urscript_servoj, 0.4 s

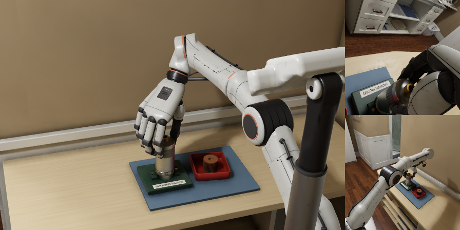R joints -15 46 47 -15 132 -164, 624 258 136, -1 0 -100, -70 72 0, 49, tips 21 33 176, 29 104 178, 5 102 178, -18 97 173, -39 100 155. Torso joints 426. Base. Camera -756 547 1095, 84 -19 -52, -20 -98 3
servoj([-0.2567, 0.8053, 0.8243, -0.2702, 2.3048, -2.8688])
rq_move(164)
set_thumb([0.021, 0.033, 0.176])
set_index([0.029, 0.104, 0.178])
set_middle([0.005, 0.102, 0.178])
set_ring([-0.018, 0.097, 0.173])
set_little([-0.039, 0.100, 0.155])
set_torso([0.426])
set_base([0.000, 0.000, 0.0000])

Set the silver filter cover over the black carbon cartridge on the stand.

servoj([-0.2576, 0.8088, 0.8506, -0.2527, 2.2689, -2.8667])
rq_move(192)
set_thumb([0.023, 0.065, 0.167])
set_index([0.029, 0.083, 0.173])
set_middle([0.006, 0.091, 0.174])
set_base([0.000, 0.000, -0.0001])
